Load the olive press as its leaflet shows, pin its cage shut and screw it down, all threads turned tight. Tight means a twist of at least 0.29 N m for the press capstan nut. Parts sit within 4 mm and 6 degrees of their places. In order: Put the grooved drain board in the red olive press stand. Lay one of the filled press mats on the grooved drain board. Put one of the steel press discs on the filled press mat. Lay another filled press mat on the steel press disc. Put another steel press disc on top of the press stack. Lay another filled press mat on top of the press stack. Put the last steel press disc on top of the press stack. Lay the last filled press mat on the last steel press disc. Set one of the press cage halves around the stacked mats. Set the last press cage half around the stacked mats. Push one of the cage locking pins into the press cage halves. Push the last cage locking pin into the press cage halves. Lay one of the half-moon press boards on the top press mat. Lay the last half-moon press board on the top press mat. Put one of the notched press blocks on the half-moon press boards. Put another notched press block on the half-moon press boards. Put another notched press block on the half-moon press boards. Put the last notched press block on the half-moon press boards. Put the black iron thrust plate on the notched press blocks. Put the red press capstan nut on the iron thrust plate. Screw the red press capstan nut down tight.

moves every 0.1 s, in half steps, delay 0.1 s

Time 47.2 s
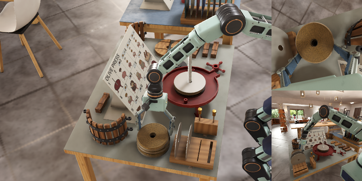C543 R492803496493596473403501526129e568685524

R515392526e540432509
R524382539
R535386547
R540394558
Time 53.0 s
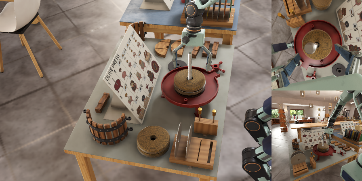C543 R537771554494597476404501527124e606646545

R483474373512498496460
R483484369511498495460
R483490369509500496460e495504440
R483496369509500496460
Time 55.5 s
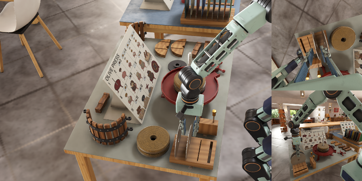C543 R527784474500600500404500526030e593663503

R500506500
hold
R500500500500500500470
hold
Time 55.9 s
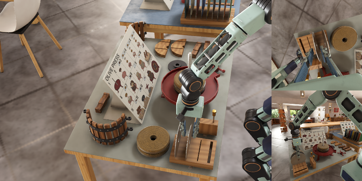C543 R527784474500600500404500526027e593663503

hold
hold
hold
hold
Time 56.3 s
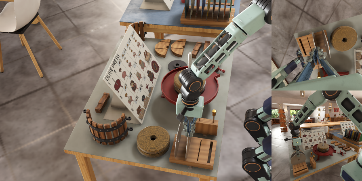C543 R527784474500600500404500527002e593663503

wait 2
R500476500
R500452500
R501426502
R503414508499502496500
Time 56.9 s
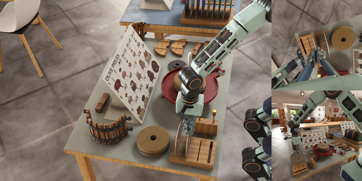C543 R527778474500600500404500526002e596659505

R507410527494508480500
R510416546488514465500
R513430564481526455500
R517442574479534451500
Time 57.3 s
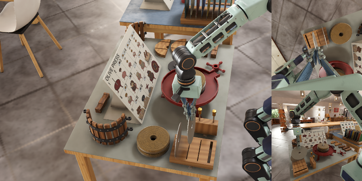C543 R529759481517598493408518533002e593658514

R517452581475540454500e456520559
R516456584475544457500
R517462585474548462500
R516466586472548466500
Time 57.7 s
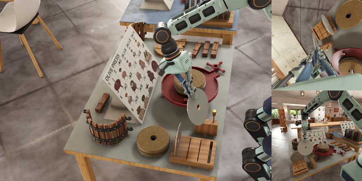C543 R532749498542585467433553552002e586661529

R518468587468550471500
R517472588467550474500
R517472588468550478500
R514476587467552484500
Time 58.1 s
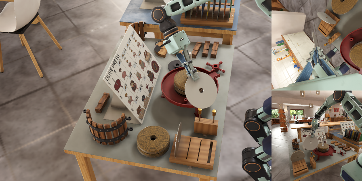C543 R535743518538564433468577555002e586660546

R514478587467552487500e517496566
R514480590466552489500e517500564
R514484590465552492500
R514486590466552497500
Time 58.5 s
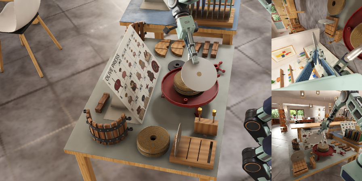C543 R538738537509541409496591540002e591659561

R514490590468552503500
R513496593469554504500e537506574
R512502589471550508500e538512576
R513510579475546510500e539516575
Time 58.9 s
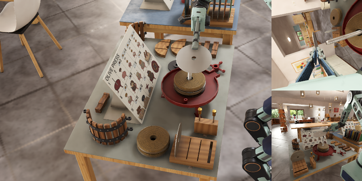C543 R540737557470517406506598516002e599661576

R509522552481532508500e524520559
R506526530489518505500
R501518512
hold
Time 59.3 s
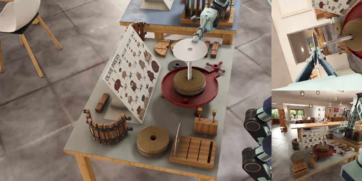C543 R542741567450505413503600504002e601665585

hold
hold
R500498500498502501500
hold
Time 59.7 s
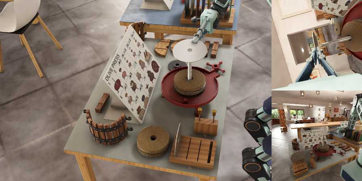C543 R542742567450506413503600505002e602664585

hold
hold
R501510502
R504522502499500498500
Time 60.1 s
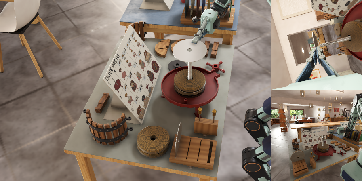C543 R542742567450505414503600505002e601665586

R502530503
R501528502
R500518500
hold
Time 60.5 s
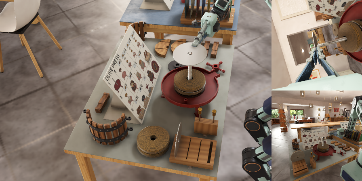C543 R542748568450506414504600504002e599668588

hold
hold
R500518500500500500500
R500542500
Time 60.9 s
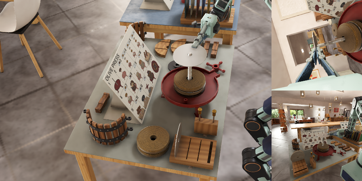C543 R542748568450506414504600505002e599669588

R500566500500500500500
R500584500502500499500
R500590500503500498500
R500586500503500498500e472558519
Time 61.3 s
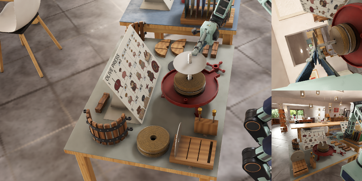C543 R542764568450508414505600506002e594681595

R502568499
R501546497
R500528500
R501516502
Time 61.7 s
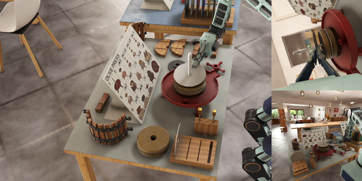C543 R542778568450510414506600508002e590689597

R500508500
R500502500500500500500
hold
hold
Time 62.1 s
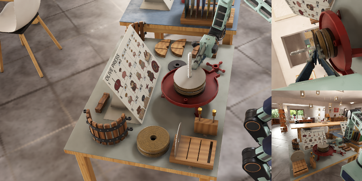C543 R542779568450510414506599508002e590690598

R500498500500500500510
R500496500500500500504
R500496500
hold
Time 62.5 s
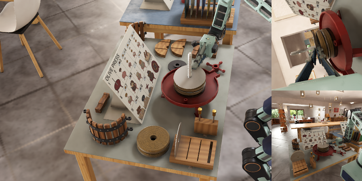C543 R542779568450511414506599509010e590690597

hold
R509498513
R518496529
R524494542
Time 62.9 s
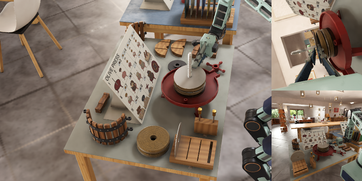C543 R544778571450511414506599509010e591690598

R526490541500500500500
R519478531504494499500
R505460514509486499500
R485438486518472495500e485442447
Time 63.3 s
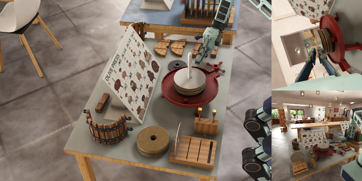C543 R548773577454514412506599512010e594686599

R468422461528456495540
R454422440537446497540
R445430431540440499540
R442446426542438505540
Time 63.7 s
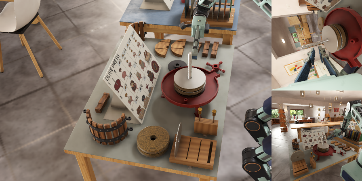C543 R539757566490538408499592539030e589672580

R441460424540438512540
R433476410536438517540
R432486406536438521540
R437496412533440526540
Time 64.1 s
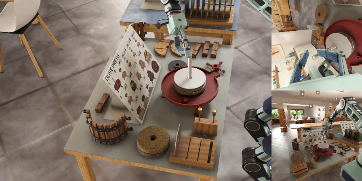C543 R525751549524565427465575556087e581670562

R436506420529442531540e464516420
R432520418527440535533
R432532416523438537500
R433546417516438540500
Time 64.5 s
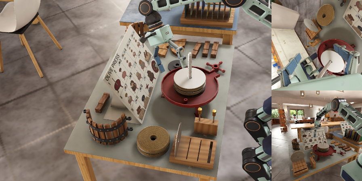C543 R513753533532582452430554547135e575673550

R434558419511440541500
R436572421507444542500
R438582424501446540500
R442594433497450538500
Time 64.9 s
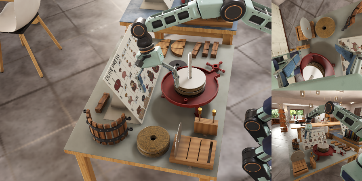C543 R498769514521594472403523507138e569682534

R446600440495456535500
R457604447495464528500
R467604459495472521500
R480584478495482513500e484542491
